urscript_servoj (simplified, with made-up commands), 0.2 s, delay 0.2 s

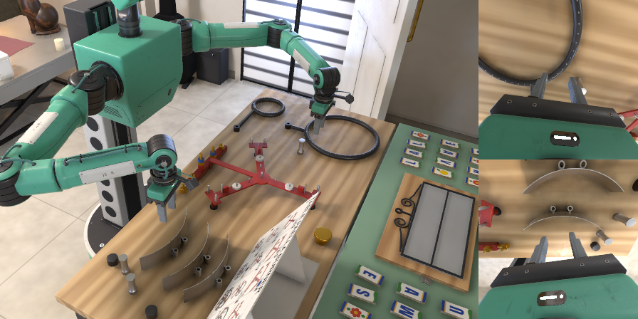R joints 76 76 -71 120 90 -97 34, 468 -397 129, 0 0 -100, 17 -99 0, 44. L joints 89 43 -92 84 -90 87 -138, 672 276 91, 0 0 -100, 0 -100 0, 44. Torso joints 559. Base. Camera 1037 -1076 1006, -36 70 -62, 88 48 3
right: servoj([1.3301, 1.3278, -1.2388, 2.0930, 1.5651, -1.6845, 0.5851])
right: rq_move(152)
left: servoj([1.5594, 0.7487, -1.5979, 1.4738, -1.5787, 1.5271, -2.4128])
left: rq_move(154)
set_torso([0.559])
set_base([0.000, 0.000, 0.0000])

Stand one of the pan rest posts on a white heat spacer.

right: servoj([1.2543, 1.5559, -1.2477, 2.1226, 1.5693, -1.5787, 0.5323])
left: servoj([1.5591, 0.7473, -1.5982, 1.4712, -1.5789, 1.5272, -2.4139])
set_base([0.000, 0.000, 0.0001])
